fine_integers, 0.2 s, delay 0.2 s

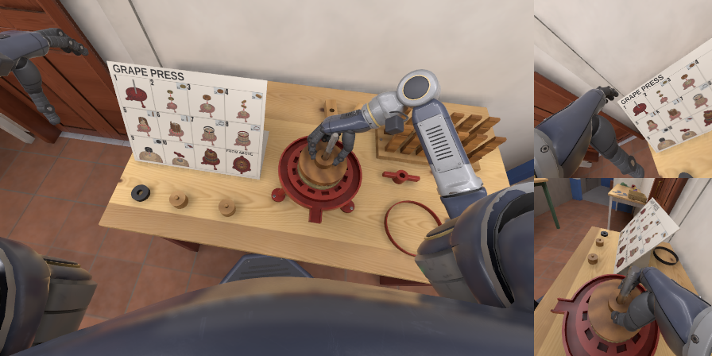R 379 -181 162, -35 19 -92, 49 87 0, 40, tips 16 20 124, 24 75 125, 6 75 125, -10 43 56, -22 42 51. L 473 338 352, 17 -4 -99, -96 20 -17, 96, tips 15 28 113, 21 -122 114, 4 -122 115, -13 -122 111, -28 -117 92. Base. Head -5 65. Camera 93 -5 682, 42 -4 -91, -9 -100 0
37912,-18124,16217,-6924,-26529,-1431,4022,1574,1975,12413,2382,7494,12524,642,7500,12482,-993,4315,5626,-2176,4171,5059,47265,33786,35193,-19088,23518,-2083,9600,1507,2828,11346,2067,-12212,11391,433,-12218,11522,-1306,-12241,11149,-2815,-11685,9248,0,0,0,-886,11350

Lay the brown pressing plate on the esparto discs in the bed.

37889,-18136,16211,-6922,-26521,-1420,4845,1578,1542,12432,2404,7982,12537,641,7984,12504,-1004,4336,5622,-2109,4087,5111,47262,33792,35202,-19089,23518,-2089,9600,1534,2849,11327,2062,-12208,11395,437,-12284,11486,-1298,-12213,11178,-2869,-11888,9032,-11,4,0,-886,11347
